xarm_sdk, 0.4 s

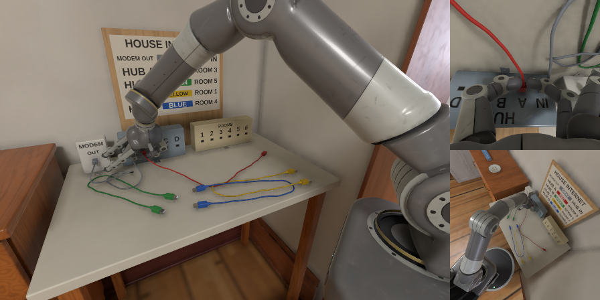R 832 30 867, 48 -15 -87, 36 93 4, 6, tips 0 -18 158, 30 125 157, 0 12 160, -30 124 157. Base. Camera 164 402 1223, 55 -72 -42, -79 -61 1
arm.set_servo_cartesian([832.1, 29.9, 866.9, 177.5, 30.0, 157.5])
arm.set_gripper_position(35)
arm.move_thumb(0.0, -17.6, 157.8)
arm.move_index(30.3, 125.0, 156.7)
arm.move_middle(0.0, 11.9, 159.8)
arm.move_ring(-30.3, 124.5, 157.2)
base.move(0.0, 0.0, 0.0)

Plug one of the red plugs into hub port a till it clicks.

arm.set_servo_cartesian([832.3, 29.9, 867.1, 177.5, 30.0, 157.5])
arm.set_gripper_position(2)
arm.move_thumb(0.0, -14.4, 157.7)
arm.move_index(30.3, 125.6, 156.2)
arm.move_middle(0.0, 4.4, 158.7)
arm.move_ring(-30.3, 124.6, 157.1)
base.move(-0.1, 0.0, 0.0)
